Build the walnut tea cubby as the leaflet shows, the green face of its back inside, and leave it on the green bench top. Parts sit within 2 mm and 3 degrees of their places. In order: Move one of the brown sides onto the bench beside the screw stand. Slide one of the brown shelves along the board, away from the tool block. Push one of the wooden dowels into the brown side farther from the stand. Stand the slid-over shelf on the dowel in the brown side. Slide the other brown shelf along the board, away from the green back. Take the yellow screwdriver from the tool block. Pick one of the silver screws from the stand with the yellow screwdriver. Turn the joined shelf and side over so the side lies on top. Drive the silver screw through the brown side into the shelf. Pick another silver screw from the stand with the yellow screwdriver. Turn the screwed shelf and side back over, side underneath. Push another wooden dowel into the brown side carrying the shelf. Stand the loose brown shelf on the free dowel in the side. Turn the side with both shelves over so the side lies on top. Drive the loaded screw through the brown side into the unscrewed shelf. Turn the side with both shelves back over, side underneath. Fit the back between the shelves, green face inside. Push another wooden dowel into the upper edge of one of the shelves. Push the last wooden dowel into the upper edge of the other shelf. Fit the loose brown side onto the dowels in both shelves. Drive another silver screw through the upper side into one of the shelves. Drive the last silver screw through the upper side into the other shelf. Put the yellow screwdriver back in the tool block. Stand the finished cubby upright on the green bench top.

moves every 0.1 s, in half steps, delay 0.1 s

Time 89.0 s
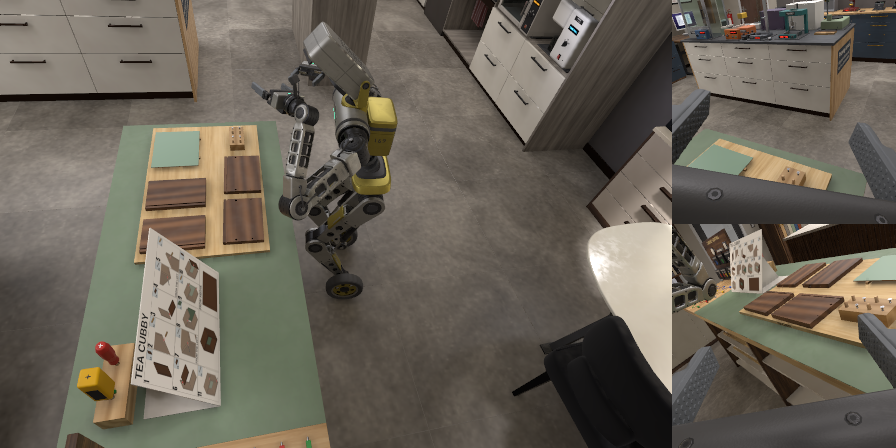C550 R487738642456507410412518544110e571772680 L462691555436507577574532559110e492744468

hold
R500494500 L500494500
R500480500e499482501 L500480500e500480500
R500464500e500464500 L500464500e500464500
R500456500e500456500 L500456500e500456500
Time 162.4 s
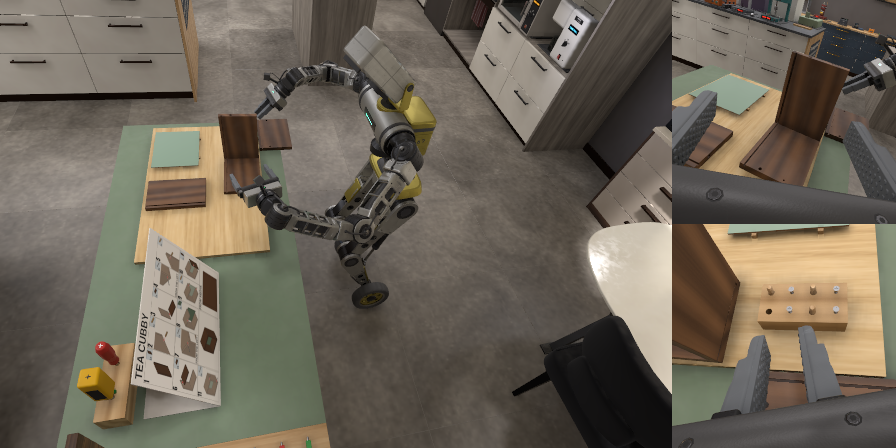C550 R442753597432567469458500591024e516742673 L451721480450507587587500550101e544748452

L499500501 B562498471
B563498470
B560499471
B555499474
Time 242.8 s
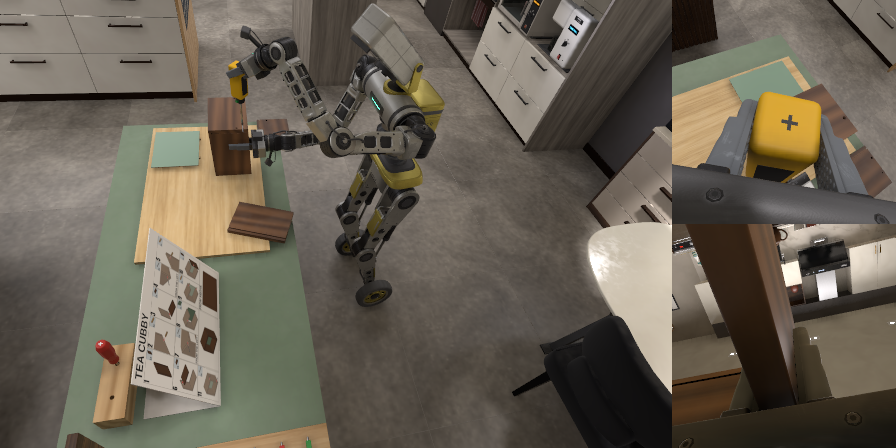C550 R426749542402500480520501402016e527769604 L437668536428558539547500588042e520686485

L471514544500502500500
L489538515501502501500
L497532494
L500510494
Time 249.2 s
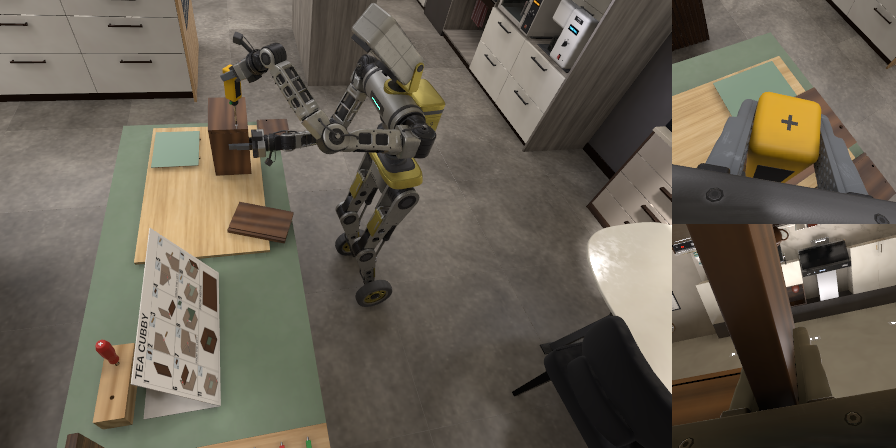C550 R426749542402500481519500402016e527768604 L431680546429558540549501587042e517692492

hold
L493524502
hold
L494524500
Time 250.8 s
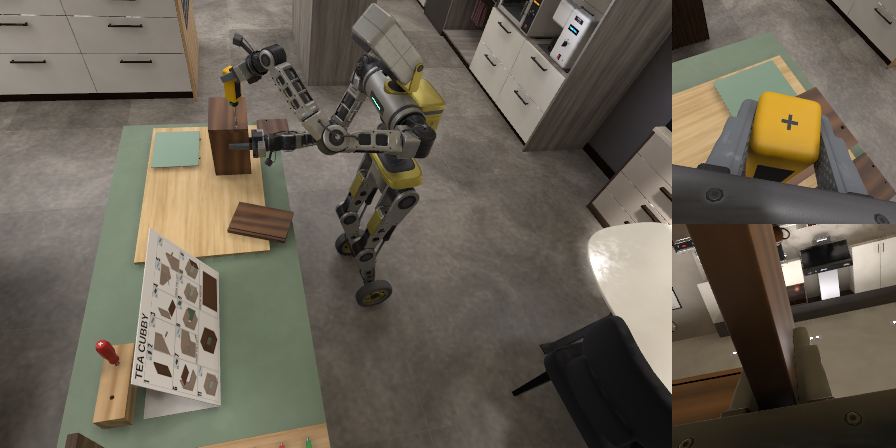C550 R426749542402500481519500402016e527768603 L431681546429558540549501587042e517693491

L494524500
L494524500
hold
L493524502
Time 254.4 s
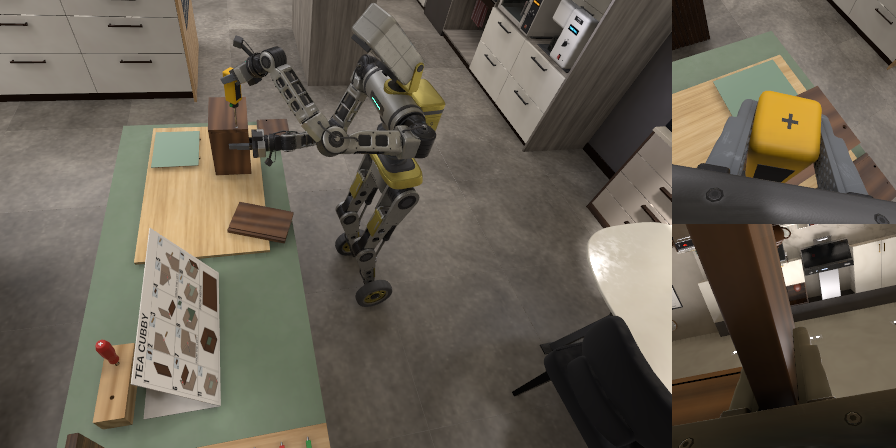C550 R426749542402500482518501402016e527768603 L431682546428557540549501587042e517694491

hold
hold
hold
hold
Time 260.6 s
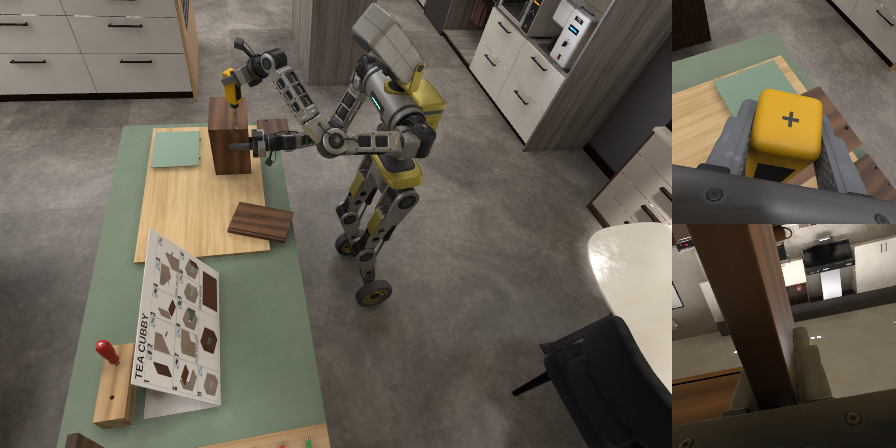C550 R426748543402500483517501402016e527768603 L431683546428557539548501588042e517695490

hold
hold
hold
hold
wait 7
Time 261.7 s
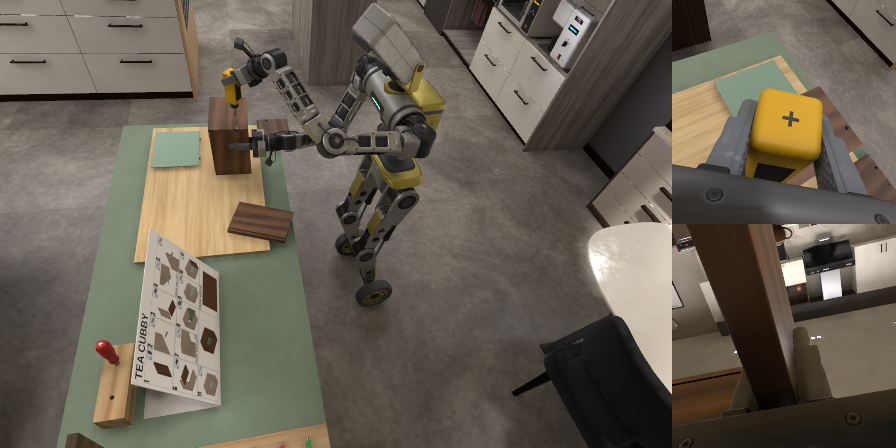C550 R426748543402500483517501402016e527768603 L431684546428557539548501588042e517695490

hold
hold
hold
hold
hold
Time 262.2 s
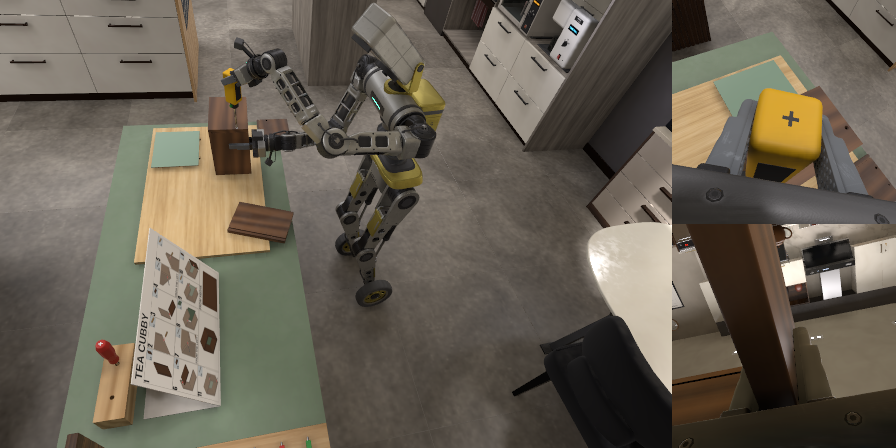C550 R426748543402500483517501402016e527768603 L431684546428557539548501587042e517695490

L493530499
hold
L494526500
L494518500
L496510499
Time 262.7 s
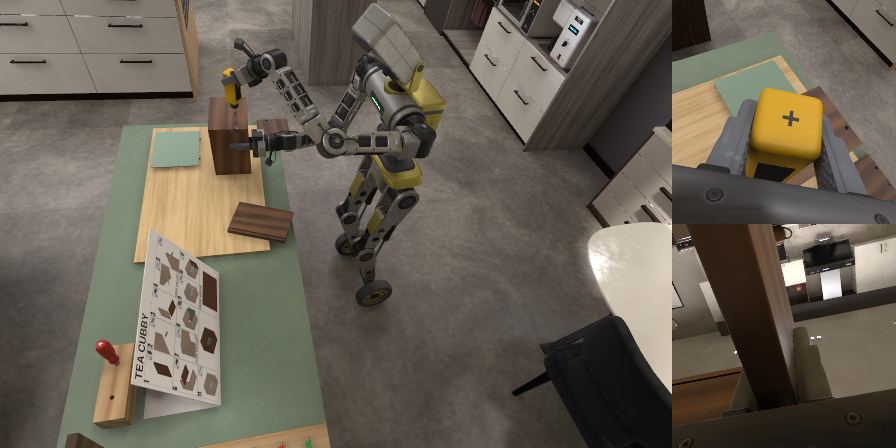C550 R426748543402500483517501402016e527768603 L431684546428557539548501588042e517695490

L499502499
L500490500
L501480501
L504464498
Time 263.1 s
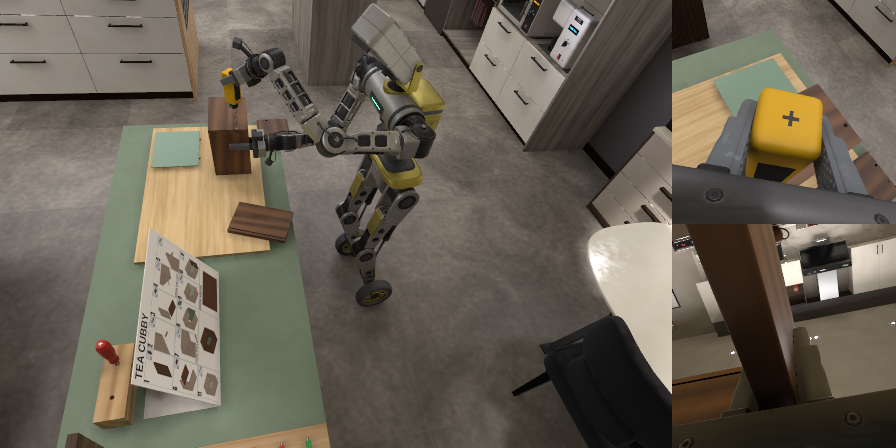C550 R426748542402500481519501402016e527769604 L430683546429558540549501587042e517694491

L505450494
R500502500 L517466472501498501500
L536498443500494503500
L549524420502494504500
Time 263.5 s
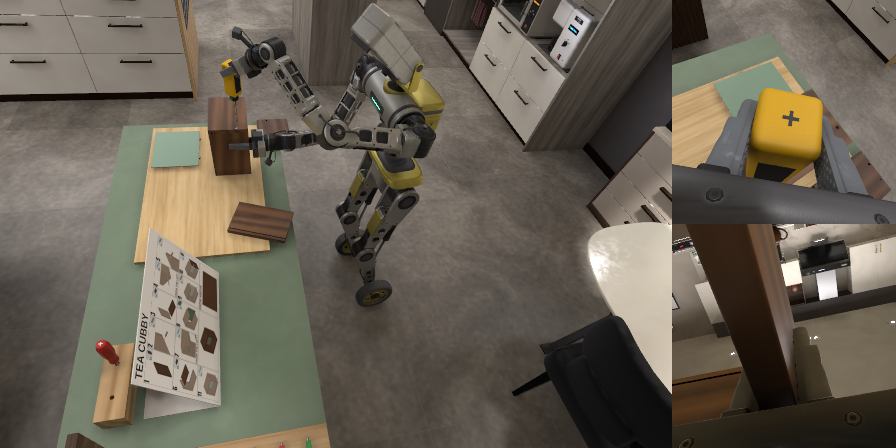C550 R426748542402500480520500402016e527768604 L432675544429558540549500587042e518689491

L556532415503494503500e530562414
Re499500499 L554534417501494501500e535560423
L553534418500494503500
L553534418502496504500
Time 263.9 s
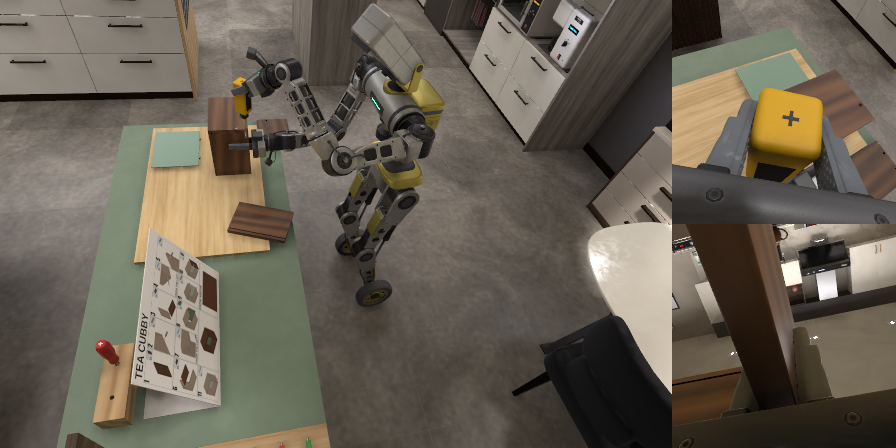C550 R426748542402500481519501402016e527769604 L445682524425556537544501590042e527703469

L554536417503496503500
L554534417501494501500
L554534420501494501500
L553534418500494503500
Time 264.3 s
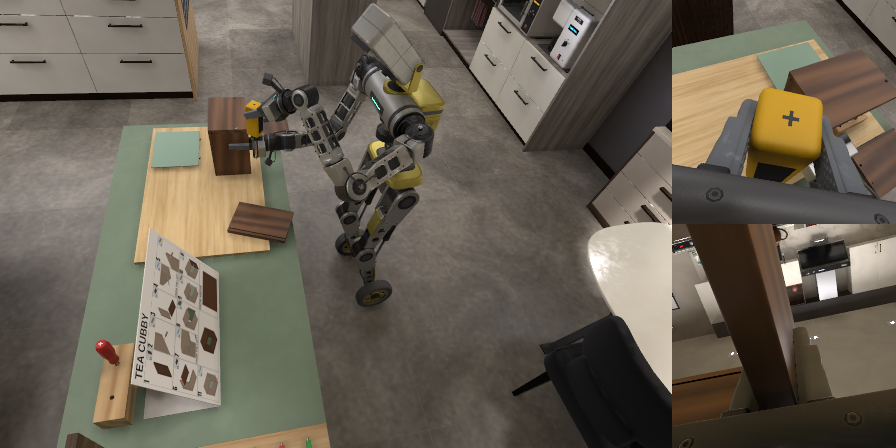C550 R426748542402500481519501402016e527769604 L455689509423554535541500591042e536711458

L554534417502494504500
L554534417502494504500
L553534418501494501500
L552532420501494501500
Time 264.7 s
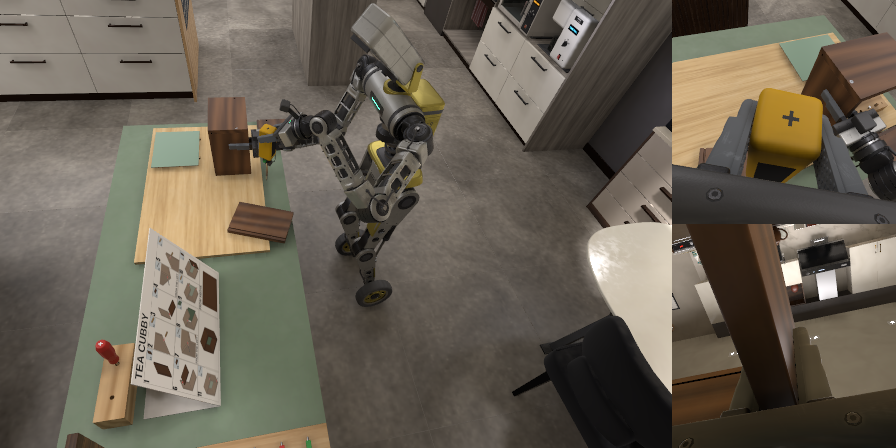C550 R426748542402500480520501402016e527769604 L468697489420551531537500593042e559720444

L552532420502494504500
L553534418502494504500e604516475
L553534418
L552532420501494501500
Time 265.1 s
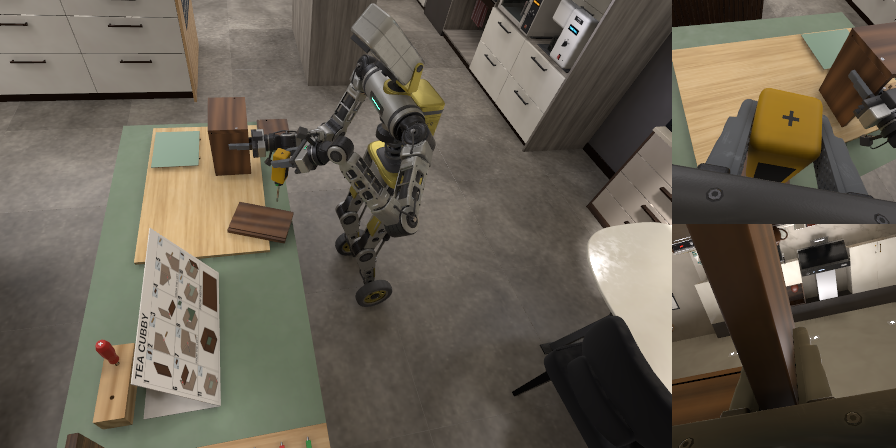C550 R426748542402500480520501402016e527769604 L478704474418549529533500594042e576723439

L550530421500494503500e606490494
L546528431500494503500e579504505
L538522443
L525516461501496501500
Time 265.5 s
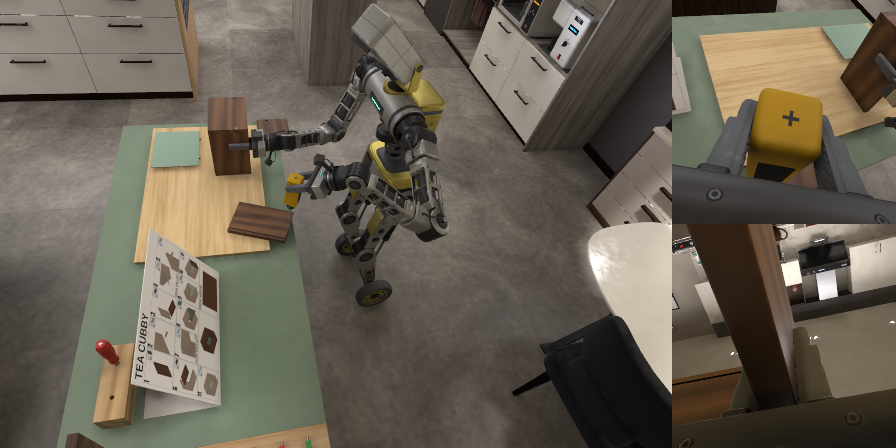C550 R426748542402500480520501402016e527769604 L489710457416547526530500596042e597722438

L511506483
L503500497500500500500
L500498500
hold
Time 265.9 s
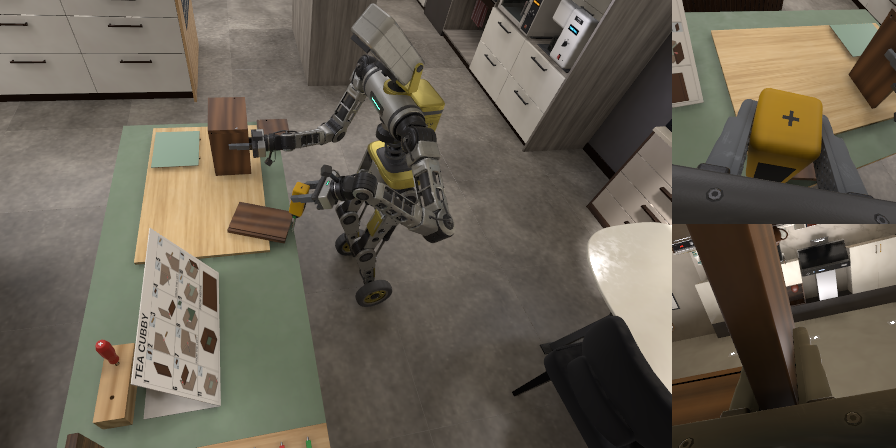C550 R426748542402500481519501402016e527769604 L493712452415547525528500596042e601724440

hold
hold
L499498501
L497500503
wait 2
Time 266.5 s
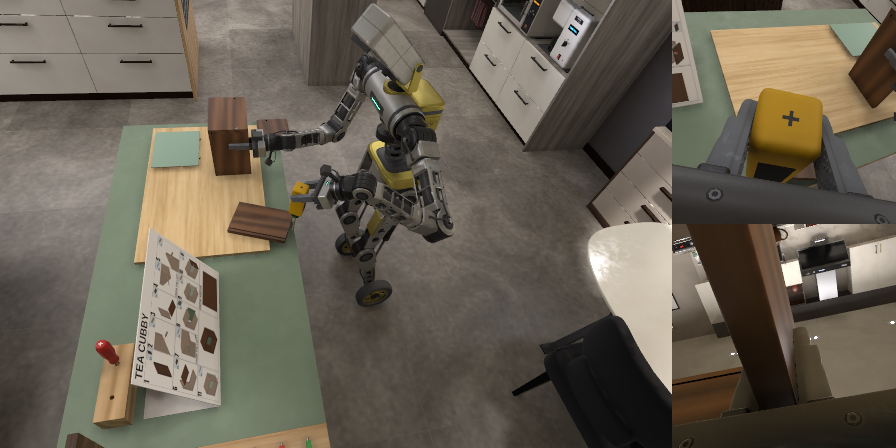C550 R426748542402500481519501402016e527769604 L492713453415547525528500596042e601724439

L500498500
hold
R500500500
R500486500
R500474500503500500500
R500470500509500502500
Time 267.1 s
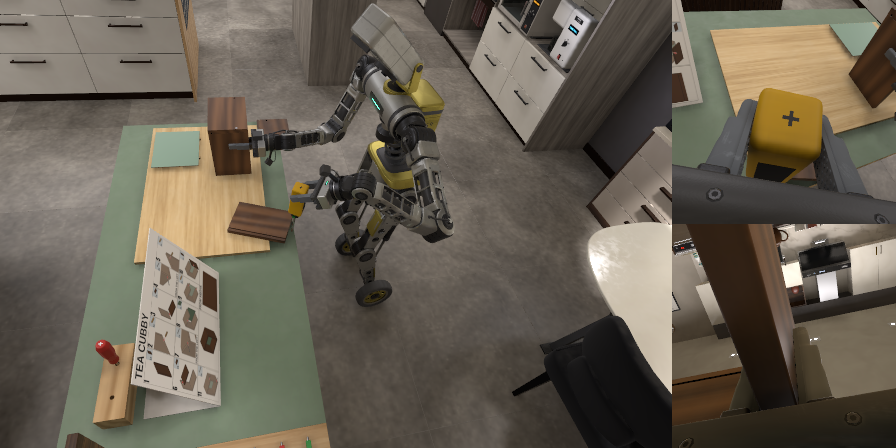C550 R426748542402501481519501402016e527769604 L492713452415547525528500596042e601724439

R501478501519500506500
R500484503527500509500
R499486501534500510500e477492519
R500488500537500510500e475490521
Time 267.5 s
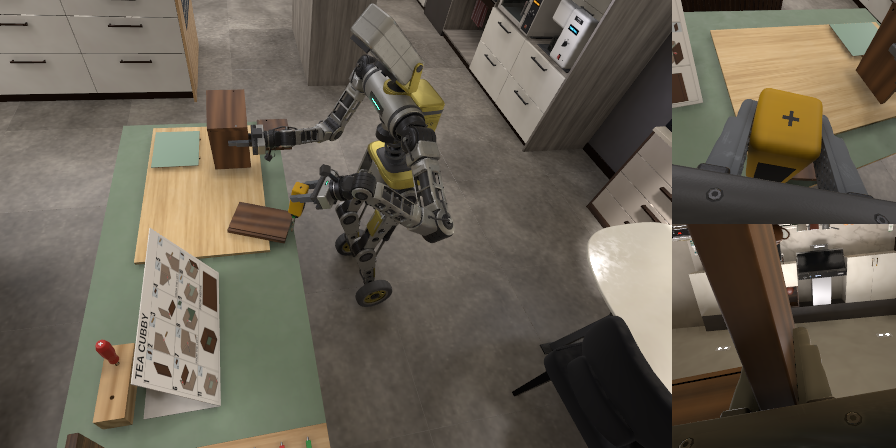C550 R426744542402501481519516403016e524768605 L492713452415547525528500596042e600724439

R499490504537500510500
R500492506536500508500
R500494506537500507500
R499494507539500508500
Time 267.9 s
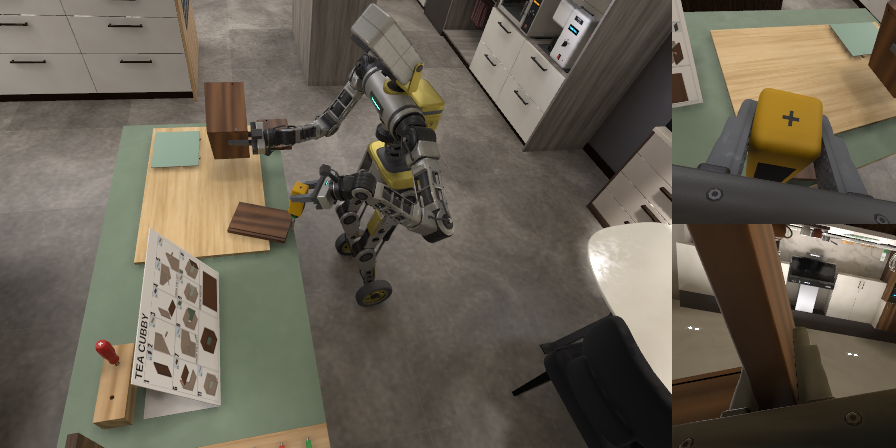C550 R425743543402501481518543412016e519766609 L492713452415547525528500596042e601724439

R499496507537500510500
R499496507536500508500
R499496507536500508500
R498498509536502508500
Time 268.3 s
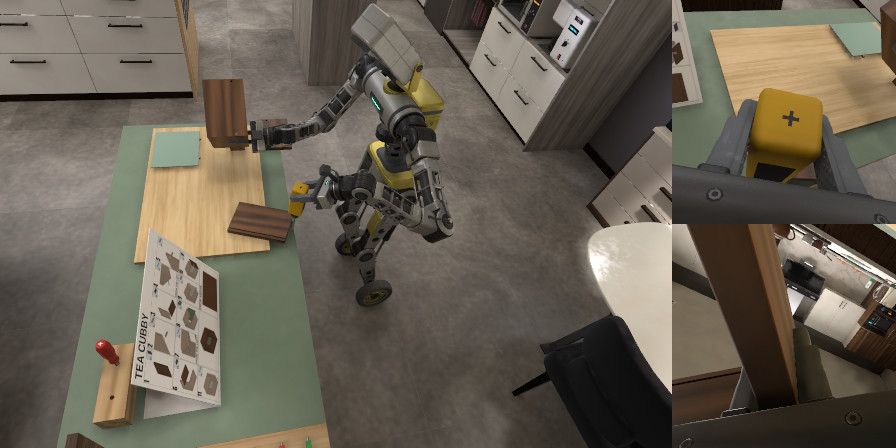C550 R425743544402501481515567427016e516764613 L492713452415547525528500596042e601724439

R498502509536502508500
R496502510536500508500
R498502511536500508500e483488525
R498502511536500508500e481486524
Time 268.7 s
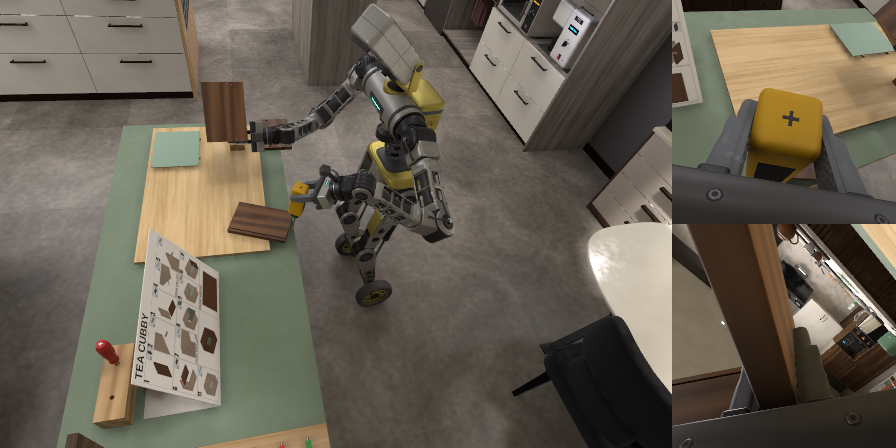C550 R424744546402500481510585448016e513762617 L492713452415547525528500596042e601724439

R499502510536500508500
R498504511536500508500
R498506511536500508500
R496506510536500508500
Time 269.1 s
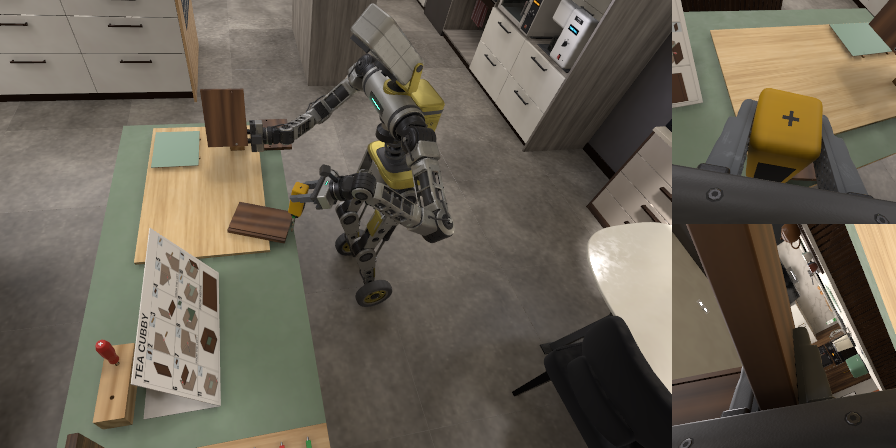C550 R423745548402500481505596474016e510760621 L492713452415547525528500596042e601724439

R496506510536500508500
R498508511534502507500
R498508511534502507500
R498510511536500508500
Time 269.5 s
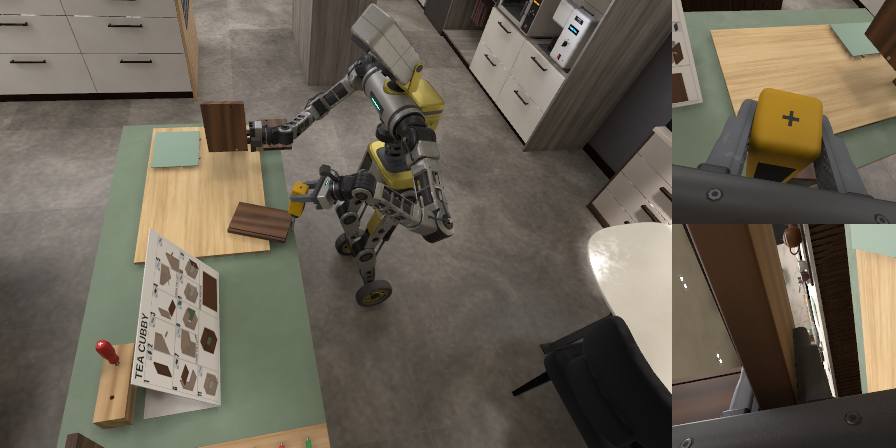C550 R423748551402500482500600501016e508757625 L492713452415547525528500596042e601724439

R498510511536500508500
R498510511533500508500
R498508511533500508500
R499512510534500507500
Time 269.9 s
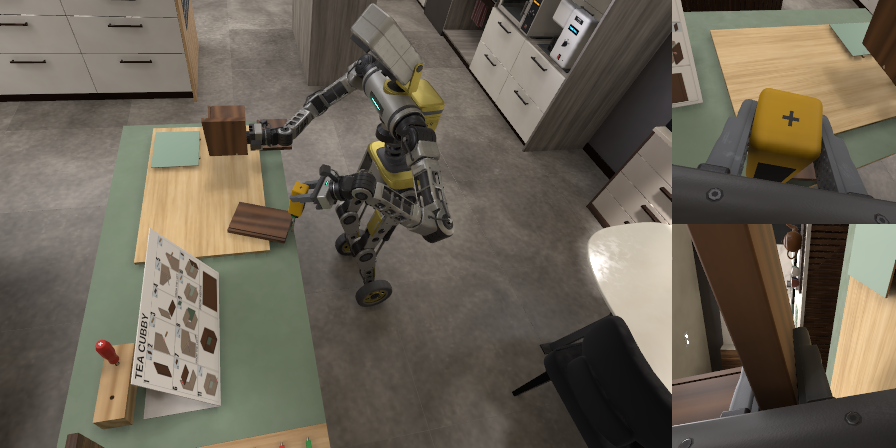C550 R422750553402499482494596529016e506755628 L492713452415547525528500596042e601724439

R498512511534500507500e488486513
R496512510534500507500
R496510510534500510500
R499514510533500508500
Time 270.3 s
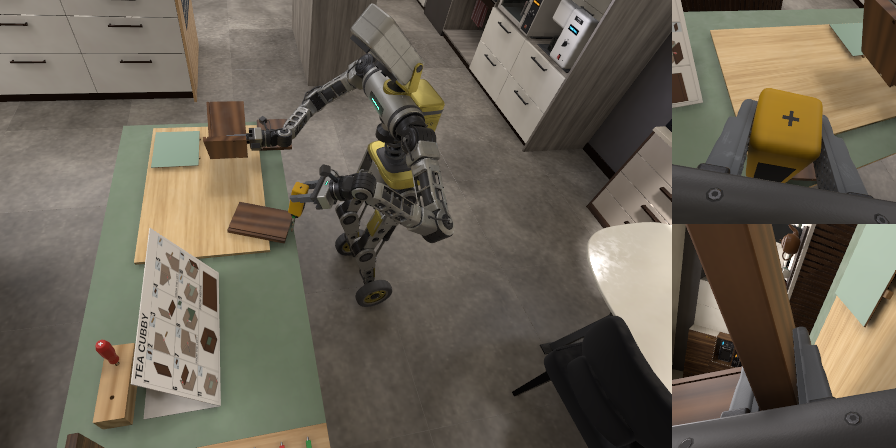C550 R421754555402500481489583554016e504753631 L492713452415547525528500596042e600724439

R499512510533500508500
R498512509534502507500
R498512509534502507500
R500512506534500507500
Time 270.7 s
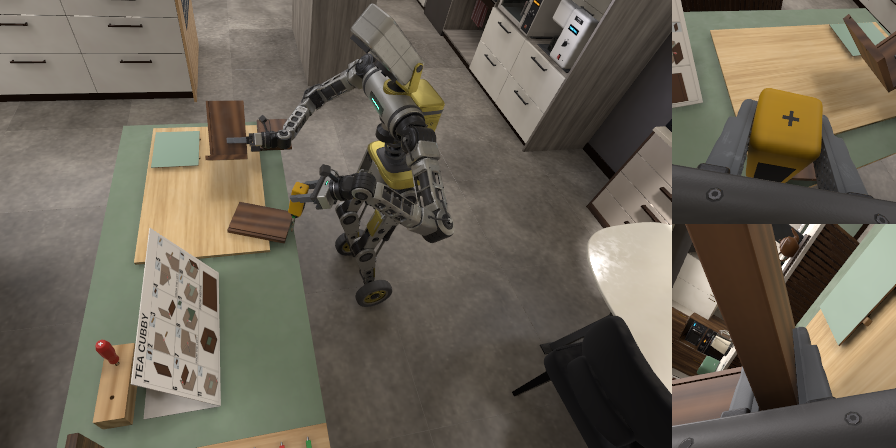C550 R420757557402499482486565575016e503751633 L492713452415547525528500596042e600724439

R499512507533500508500
R499512507533500508500
R497510506533500508500
R500508503534500507500
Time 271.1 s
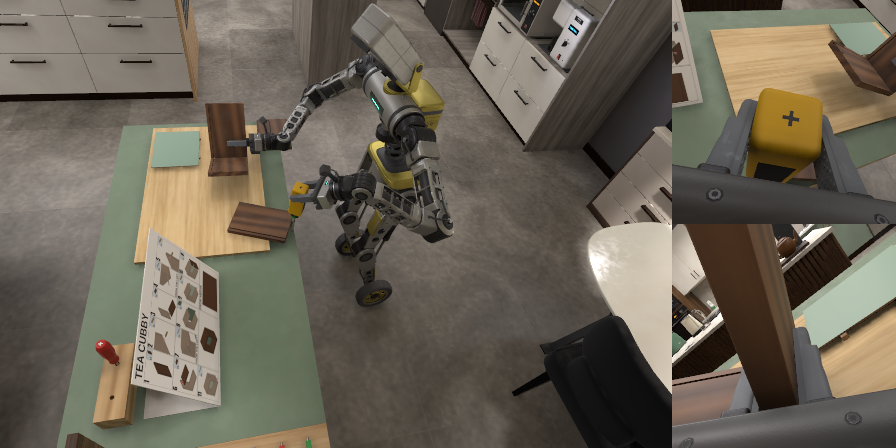C550 R420761558402499481482538591016e502749634 L492713452415547525528500596042e600724439

R500510503534500507500
R500510503533500508500e490488502
R500508503531500507500
R500504503527500506500
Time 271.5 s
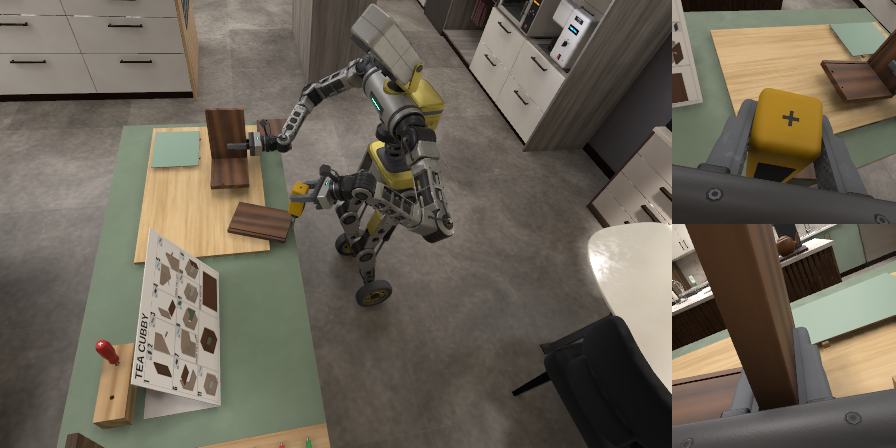C550 R420764559402499481481514597016e500748635 L492713452415547525528500596042e600724439

R501502501519500506500
R501500501507500504500
hold
hold
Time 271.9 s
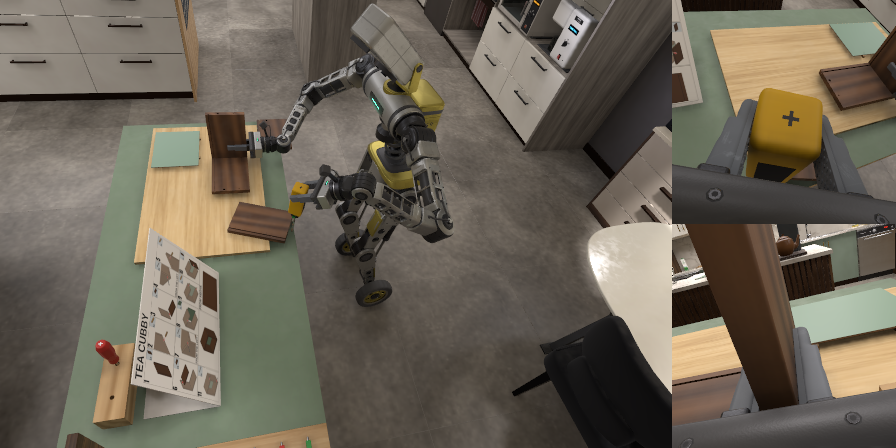C550 R420765559402499481481500598016e499747635 L492713452415547525528500596042e600724439

R500496500500500500500
hold
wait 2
R501506501497500500500
R501514501
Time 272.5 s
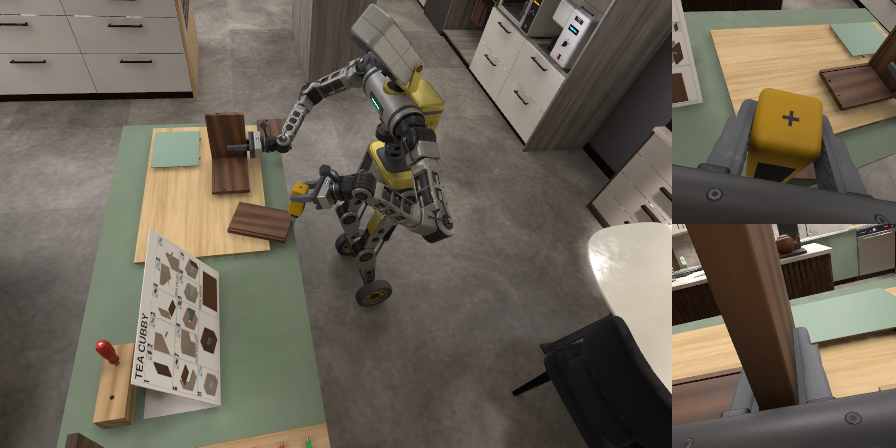C550 R420765559402499481481500598016e499746635 L492713452415547525528500596042e600724439

R503514500
R501508499497500500500
hold
R500504500500500500524
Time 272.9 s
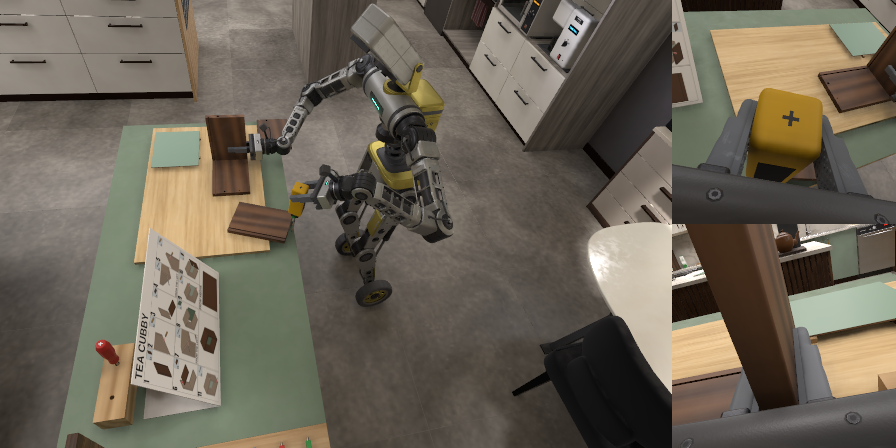C550 R420768559402500481481500598016e500747634 L492713452415547525528500596042e600724439

hold
hold
R501502501
hold
